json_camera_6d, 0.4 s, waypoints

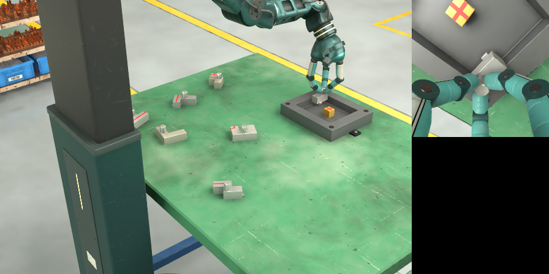R 341 -142 1624, 1 85 52, -73 -35 59, 9, tips 0 -11 152, 12 7 151, -12 7 151. Base. Camera 806, -2 -85 -53
{"arm": {"position": [0.341, -0.142, 1.624], "rotation": [-0.680, 0.389, -0.621, -0.733, -0.346, 0.586], "gripper": 0.009, "thumb": [0.000, -0.011, 0.152], "index": [0.012, 0.007, 0.151], "middle": [-0.012, 0.007, 0.151]}, "base": [0.000, 0.000, 0.000]}

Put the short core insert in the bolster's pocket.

{"arm": {"position": [0.341, -0.134, 1.629], "rotation": [-0.681, 0.389, -0.621, -0.732, -0.346, 0.586], "gripper": 0.019, "thumb": [0.000, 0.012, 0.137], "index": [-0.019, -0.009, 0.126], "middle": [0.019, -0.009, 0.127]}, "base": [0.000, 0.000, 0.000]}
